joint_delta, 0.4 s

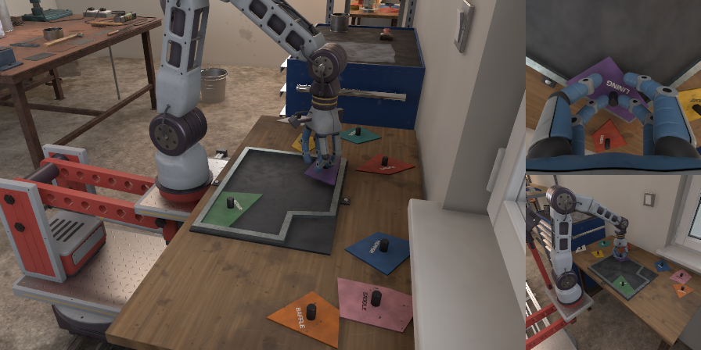R joints 8 7 119 0 55 -139, 732 -59 849, -1 1 -100, -64 76 1, 30, tips 18 -23 147, 18 23 146, -18 13 145, -18 -15 145. Torso joints 187. Base. Camera 838 -994 1352, -23 83 -50, 97 26 0

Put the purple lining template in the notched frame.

R500509517500474495501t500501500i500500500m500493497r500507497 B500500500
